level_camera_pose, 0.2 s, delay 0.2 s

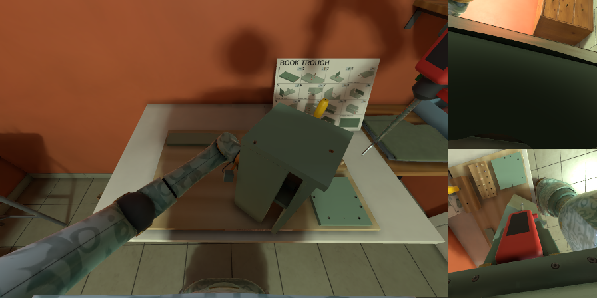R 243 51 184, -2 100 1, -3 1 -100, 42. L 164 390 200, 77 -1 -64, 0 100 -1, 15. Base. Head 0 50. Camera 556, 0 77 64, 100 0 0
R561513296498600501497501400042 L541598300577499436500600499015 B500500500 E500500

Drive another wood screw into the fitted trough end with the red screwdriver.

R537505296499600501497501400032 L541598300577499436501600499000
